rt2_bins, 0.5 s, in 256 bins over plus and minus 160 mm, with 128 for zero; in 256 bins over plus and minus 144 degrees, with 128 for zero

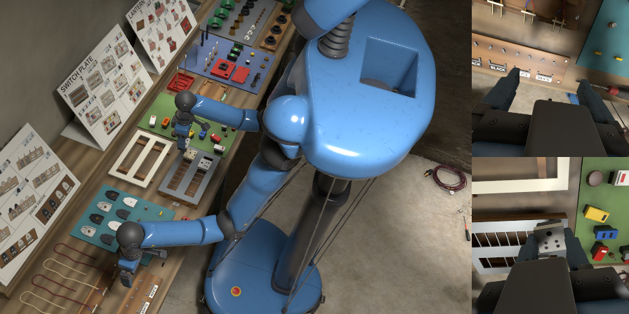R 450 -101 107, 1 -1 -100, 8 -100 1, 43. L 405 456 128, 0 0 -100, 0 -100 0, 94. Base. Camera 84 985 1508, 9 -61 -79, -95 -28 11

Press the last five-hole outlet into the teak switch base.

0 73 212 127 128 128 123 161 128 128 128 128 128 128 0 128 128 128
